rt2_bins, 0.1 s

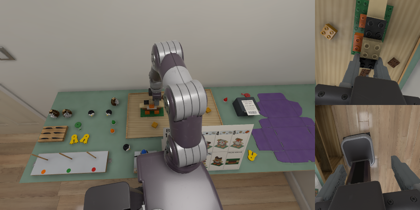R 306 -168 238, 0 0 -100, 0 -100 0, 94. L 28 577 123, 0 1 -100, 11 99 1, 31. Base. Head 81 57. Camera -49 67 867, 9 54 -84, 99 -16 0

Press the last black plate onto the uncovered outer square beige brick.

0 128 128 128 128 128 128 0 128 128 131 128 128 128 198 128 128 128 128 128
